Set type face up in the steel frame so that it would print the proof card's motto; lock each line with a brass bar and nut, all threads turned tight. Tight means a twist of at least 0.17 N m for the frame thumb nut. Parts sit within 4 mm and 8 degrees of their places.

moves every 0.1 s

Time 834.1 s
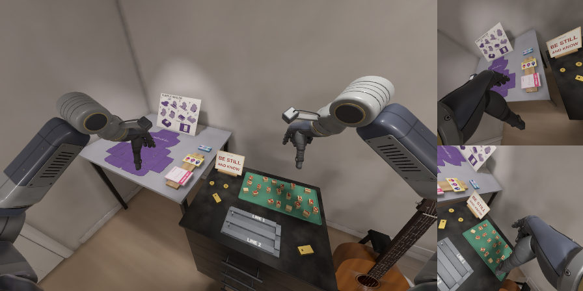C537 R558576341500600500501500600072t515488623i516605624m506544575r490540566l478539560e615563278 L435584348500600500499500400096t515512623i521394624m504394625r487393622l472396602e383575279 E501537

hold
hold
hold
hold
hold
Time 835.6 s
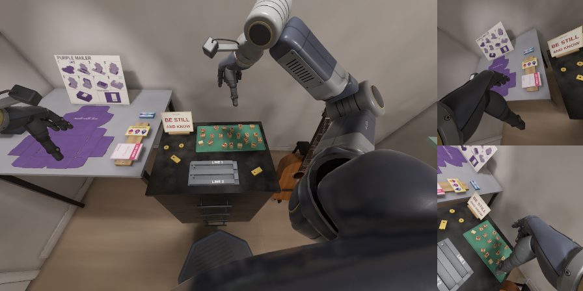C554 R501569360500600500456500590072t515488623i516605624m506544575r490540566l478539560e581557329 L388578310500600500544500410096t515512623i521394624m504394625r487393622l472396602e373569226 E474554

hold
hold
hold
hold
hold
hold
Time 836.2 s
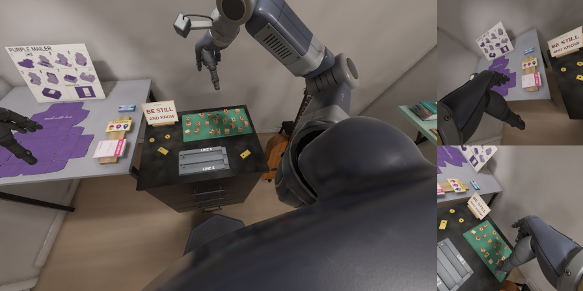C557 R491568360500600500449500586072t515488623i516605624m506544575r490540566l478539560e572556336 L382577302500600500551500414096t515512623i521394624m504394625r487393622l472396602e374568217 E469557

R504505504500496500500t500502500i500499500
R508512511500492500500t500510501i499491501
R513519519500487500500t500512501i499489501
R517524524500483500500t500515501i500484501
R520529528500480501500t500514500i500486500
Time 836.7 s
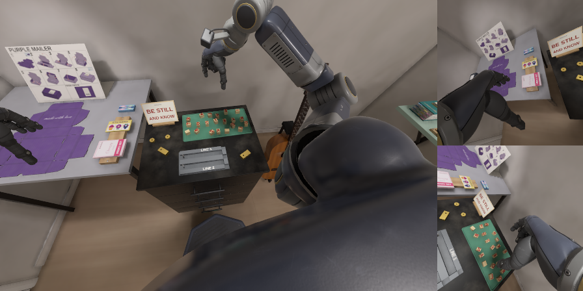C557 R496578370500600499431501572050t515502624i515591625m506544575r490540566l478539560e577566333 L382577302500600500551500414096t515512623i521394624m504394625r487393622l472396602e374568217 E469557

R521531530501479501500t500513500i500487500
R521532530501478500500t500514500i500488500e504524491
R520531530501478500500t500513500i500487500e500516495
R520531531501478500500t500511500i500489500e496512499
R520531530501478500500t500508500i500495500
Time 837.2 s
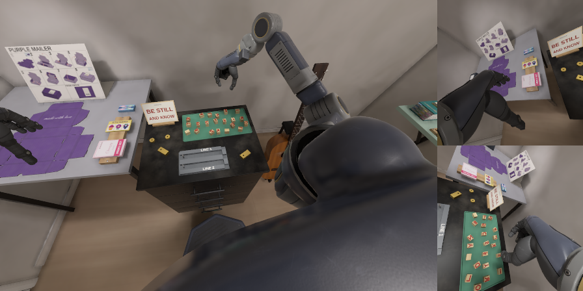C557 R508596387500600499408500539022t515521624i515572625m506544575r490540566l478539560e579578329 L382576302500600500551500414096t515512623i521394624m504394625r487393622l472396602e374568217 E469557

R518528526501480500500t500501500i500496500
R516523522501483500500t500502500
R511516516501488500500t501505499i501492499m500500499r500501499
R507510509501492500500t500502500i500499500r500501500
R504505505501495499500t500508499i500492499r500500499l500500499
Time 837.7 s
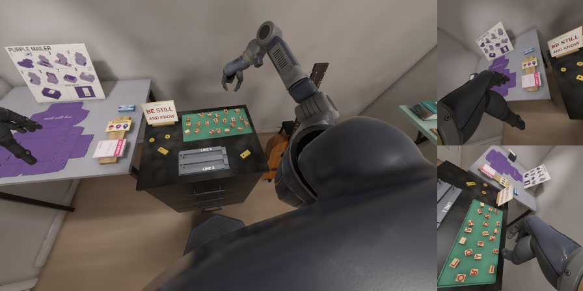C557 R514606397499600500401499515015t516526624i516567625m506544574r490541566l478539560e574580332 L382576302500600500551500414096t515512623i521394624m504394625r487393622l472396602e374568217 E469557

R502502502t499498500i499503500m500500501r500500501l501500500
R501500500m500500501
R501500499500500500500
hold
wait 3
R500498498
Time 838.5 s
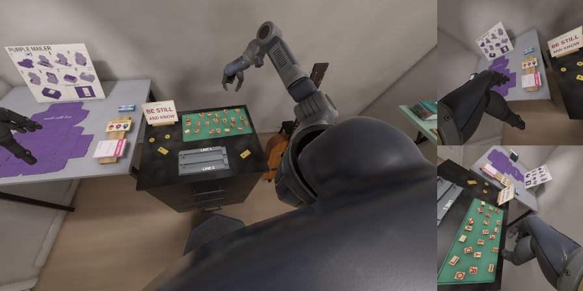C557 R514606397500600500401500514018t515524624i515569625m506544575r490540566l479539560e573579332 L382576302500600500551500414096t515512623i521394624m504394625r487393622l472396602e374568217 E469557

hold
R500498498
hold
hold
hold
R494505494501495500500
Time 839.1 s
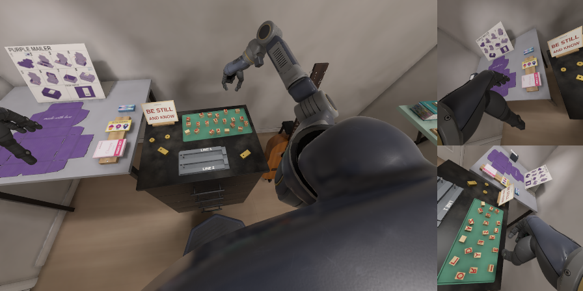C557 R514606397500600500401500514018t515524624i515569625m506544575r490540566l479539560e573579332 L382576302500600500551500414096t515512623i521394624m504394625r487393622l472396602e374568217 E469557

R486511489502490500500
R476518484502484500500e489508502
R468523480503479500500e485508504
R464526477504477500500 L500500499
R463528475504475501500
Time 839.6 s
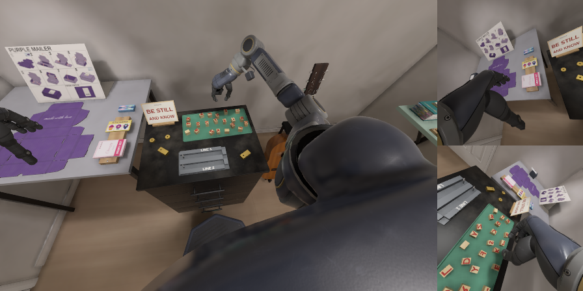C557 R500617389499600505402500482018t515524624i515569625m506544575r490540566l479539560e567585333 L382577302500600500551500414096t515512623i521394624m504394625r487393622l472396602e374568217 E469557

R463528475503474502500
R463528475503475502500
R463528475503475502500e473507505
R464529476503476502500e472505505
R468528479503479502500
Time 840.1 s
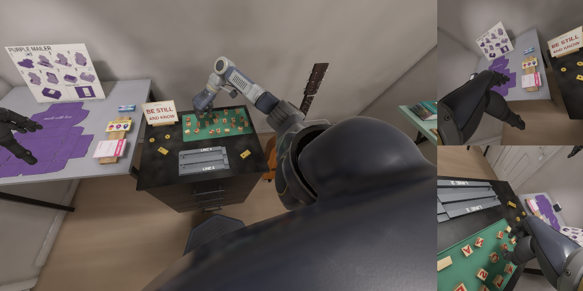C557 R479633376492599509422500438018t515524624i515569625m506544575r490540566l479539560e553590335 L382577302500600500551500414096t515512623i521394624m504394625r487393622l472396602e374568217 E469557

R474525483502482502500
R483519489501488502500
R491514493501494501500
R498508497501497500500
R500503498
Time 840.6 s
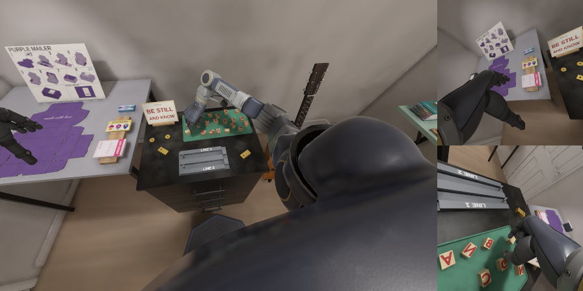C557 R470643370489599509436500423018t515524624i515569625m506544575r490540566l479539560e545593335 L382577302500600500551500414096t515512623i521394624m504394625r487393622l472396602e374568217 E469557

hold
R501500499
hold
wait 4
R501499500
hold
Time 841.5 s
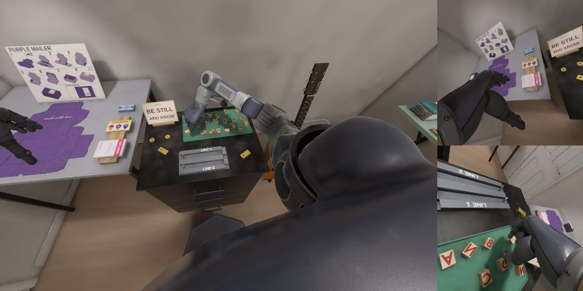C557 R471643370489599509436500423018t515524624i515569625m506544575r490540566l479539560e545593335 L382577302500600500551500414096t515512623i521394624m504394625r487393622l472396602e374568217 E469557

R501499499
hold
hold
R501492499
R502485499
R509485497498499497500
